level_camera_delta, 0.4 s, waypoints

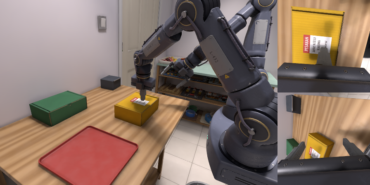R 194 272 866, -56 77 31, 80 60 -4, 110. L 37 341 753, 5 98 21, 88 6 -47, 0. Base. Camera 1226, 2 38 92, 100 -4 0

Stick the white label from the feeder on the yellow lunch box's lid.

R501500499 L497456419504482506552 B500500500
